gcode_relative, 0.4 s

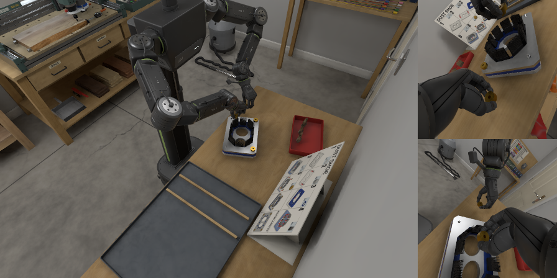R 389 -4 986, 0 -2 -100, 8 100 -2, 16, tips 13 23 104, 20 53 106, 5 51 105, -8 36 47, -19 35 43. L 358 162 904, 0 0 -100, -91 40 0, 17, tips 13 -24 104, 20 -54 105, 5 -53 105, -9 -36 47, -18 -35 43. Base. Camera 831 -752 1873, -40 48 -78, 80 59 -5

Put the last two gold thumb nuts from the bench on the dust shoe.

T1 G91 G1 X22.2 Y-101.5 Z-12.5 A0.5 B0.1 C26.0 S1.5
T2 G91 G1 X3.3 Y-87.0 Z8.3 A0.5 B0.0 C2.5 S2.1
